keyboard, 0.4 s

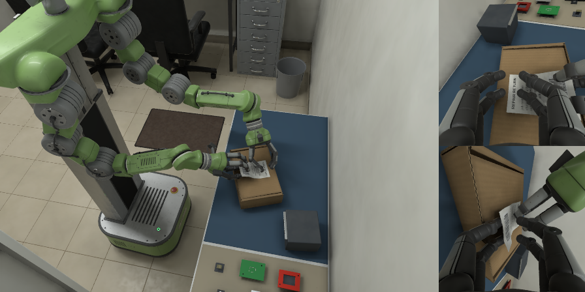R 46 996 675, 86 50 13, 49 -87 8, 19, tips 18 -19 146, 18 15 146, -18 15 146, -18 -16 146. L 132 998 682, 25 71 -66, -97 17 -19, 22, tips 18 19 147, 18 -19 147, -18 -19 147, -18 18 146. Base. Camera 1091, -4 79 62, 100 5 0

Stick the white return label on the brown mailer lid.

R> a5 x17 thumb 0 10 -3 index 0 -14 -5 middle 0 -14 -5 ring 0 17 -4 L> ring 0 1 0
